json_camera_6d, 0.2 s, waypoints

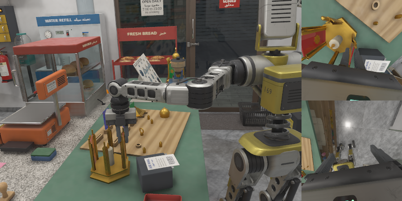R 660 -345 1398, 5 94 34, 98 -11 16, 110. L -106 150 975, 4 94 34, 100 -6 3, 16. Base. Camera 603, -5 -94 -34
{"right": {"position": [0.660, -0.345, 1.398], "rotation": [-0.182, -0.329, 0.927, 0.982, -0.107, 0.155], "gripper": 0.110}, "left": {"position": [-0.106, 0.150, 0.975], "rotation": [-0.051, -0.336, 0.940, 0.998, -0.056, 0.034], "gripper": 0.016}, "base": [0.000, 0.000, 0.000]}

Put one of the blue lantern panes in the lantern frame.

{"right": {"position": [0.660, -0.345, 1.398], "rotation": [-0.182, -0.329, 0.927, 0.982, -0.107, 0.155], "gripper": 0.110}, "left": {"position": [-0.107, 0.136, 0.970], "rotation": [-0.052, -0.337, 0.940, 0.998, -0.056, 0.034], "gripper": 0.016}, "base": [0.000, 0.000, 0.000]}
